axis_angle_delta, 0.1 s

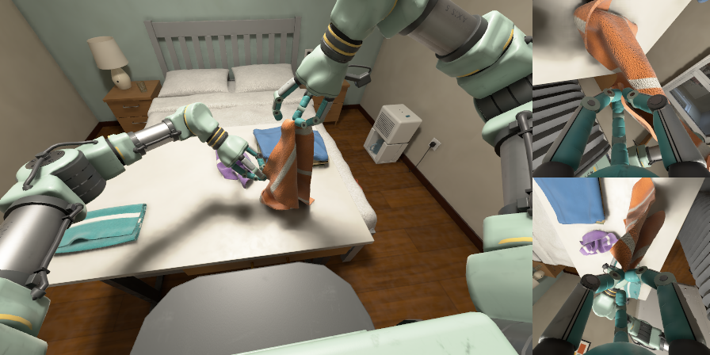R 494 -137 1189, 25 26 -93, -87 48 -10, 20, tips 0 -1 145, 7 10 141, -36 20 146. L 500 -58 1000, -32 -70 -64, 83 -54 17, 0, tips 0 10 148, 5 -3 148, -3 -8 147. Base. Head -8 48. Camera 105 -12 1433, 66 -9 -75, -14 -99 0

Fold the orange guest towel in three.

right position: 0.0 0.0 0.0; rotation: -0.97 0.13 -0.21 0.1; gripper: 3.7; thumb: 0.0 2.3 -1.9; index: -2.1 -1.8 -1.8; middle: 0.0 0.0 0.0
left position: -0.1 2.1 0.9; rotation: 0.62 -0.26 0.74 5.4; gripper: 4.3; thumb: 0.0 -3.1 -2.2; index: -3.4 2.0 -3.5; middle: 3.1 2.4 -3.2
base: 0.0 0.0 0.0
head: -0.1 0.0
